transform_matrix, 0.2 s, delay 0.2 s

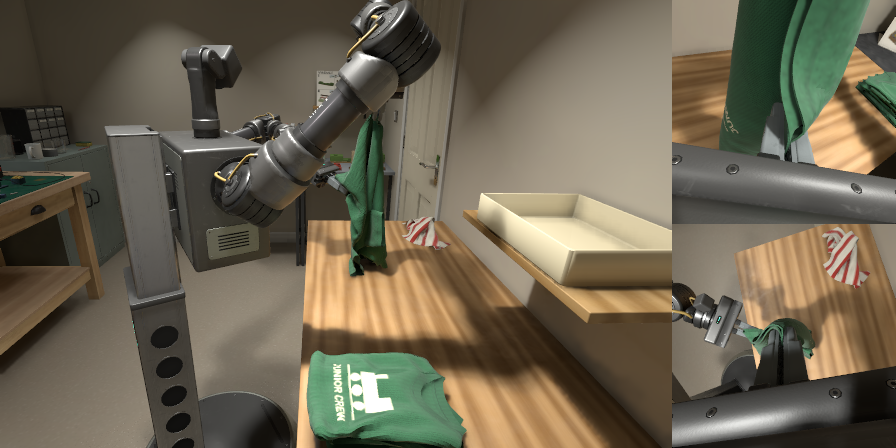R 496 -97 502, 31 51 -81, 85 -52 0, 3. L 452 -15 273, 40 -81 -43, -90 -44 0, 3. Base. Camera -172 -943 566, 51 79 -34, 85 -53 2
right matrix: 0.423 0.853 0.307 0.496 0.686 -0.522 0.506 -0.097 0.592 -0.003 -0.806 0.502; gripper: 0.003
left matrix: 0.185 -0.899 0.397 0.452 -0.387 -0.438 -0.811 -0.015 0.904 -0.004 -0.429 0.273; gripper: 0.003
base: 0.000 0.000 0.000

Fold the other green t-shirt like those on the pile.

right matrix: 0.442 0.847 0.294 0.476 0.705 -0.531 0.471 -0.111 0.555 -0.001 -0.832 0.501; gripper: 0.000
left matrix: 0.213 -0.911 0.353 0.437 -0.472 -0.412 -0.779 0.029 0.855 0.000 -0.518 0.305; gripper: 0.000
